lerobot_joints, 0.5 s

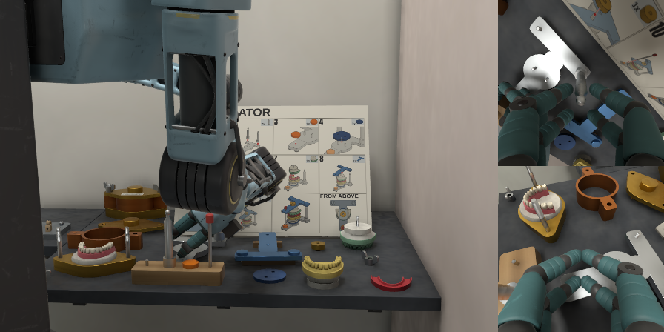R joints 1 -6 -26 82 44 -82 1, 312 95 40, -25 71 -66, 94 34 0, 0, tips 19 -6 130, 19 8 130, -19 6 129, -19 -7 129. L joints 64 30 -94 94 -114 75 59, 432 92 93, 0 0 -100, 99 -14 0, 18, tips 19 17 131, 19 -17 131, -19 -17 131, -19 16 131. Torso joints 874. Base. Camera -428 -743 398, 73 65 -19, 66 -75 -1
{"right_j1.pos": 0.8, "right_j2.pos": -5.9, "right_j3.pos": -25.7, "right_j4.pos": 81.5, "right_j5.pos": 43.7, "right_j6.pos": -81.6, "right_j7.pos": 0.6, "right_grip.pos": 0, "right_thumb_x.pos": 18.6, "right_thumb_y.pos": -5.5, "right_thumb_z.pos": 130.2, "right_index_x.pos": 18.6, "right_index_y.pos": 7.9, "right_index_z.pos": 130.3, "right_middle_x.pos": -18.6, "right_middle_y.pos": 6.5, "right_middle_z.pos": 129.3, "right_ring_x.pos": -18.6, "right_ring_y.pos": -6.7, "right_ring_z.pos": 129.3, "left_j1.pos": 64.1, "left_j2.pos": 30.5, "left_j3.pos": -93.6, "left_j4.pos": 93.8, "left_j5.pos": -114.0, "left_j6.pos": 75.2, "left_j7.pos": 59.0, "left_grip.pos": 16, "left_thumb_x.pos": 18.7, "left_thumb_y.pos": 17.3, "left_thumb_z.pos": 131.4, "left_index_x.pos": 18.6, "left_index_y.pos": -16.9, "left_index_z.pos": 130.7, "left_middle_x.pos": -18.6, "left_middle_y.pos": -17.0, "left_middle_z.pos": 131.2, "left_ring_x.pos": -18.6, "left_ring_y.pos": 16.3, "left_ring_z.pos": 130.8, "t1.pos": 874.2, "forward.pos": 0.0, "left.pos": 0.0, "turn_left.pos": 0.0}

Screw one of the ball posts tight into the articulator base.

{"right_j1.pos": 0.9, "right_j2.pos": -6.0, "right_j3.pos": -25.7, "right_j4.pos": 80.3, "right_j5.pos": 43.7, "right_j6.pos": -81.1, "right_j7.pos": 0.1, "right_grip.pos": 0, "right_thumb_x.pos": 18.6, "right_thumb_y.pos": -4.1, "right_thumb_z.pos": 129.5, "right_index_x.pos": 18.6, "right_index_y.pos": 4.5, "right_index_z.pos": 128.9, "right_middle_x.pos": -18.6, "right_middle_y.pos": 5.3, "right_middle_z.pos": 128.5, "right_ring_x.pos": -18.6, "right_ring_y.pos": -4.8, "right_ring_z.pos": 129.4, "left_j1.pos": 57.5, "left_j2.pos": 30.1, "left_j3.pos": -83.5, "left_j4.pos": 89.7, "left_j5.pos": -118.0, "left_j6.pos": 79.7, "left_j7.pos": 125.0, "left_grip.pos": 16, "left_thumb_x.pos": 18.7, "left_thumb_y.pos": 17.2, "left_thumb_z.pos": 131.4, "left_index_x.pos": 18.6, "left_index_y.pos": -17.2, "left_index_z.pos": 130.6, "left_middle_x.pos": -18.6, "left_middle_y.pos": -16.9, "left_middle_z.pos": 131.4, "left_ring_x.pos": -18.6, "left_ring_y.pos": 15.8, "left_ring_z.pos": 130.9, "t1.pos": 873.6, "forward.pos": -0.2, "left.pos": 0.0, "turn_left.pos": 0.0}
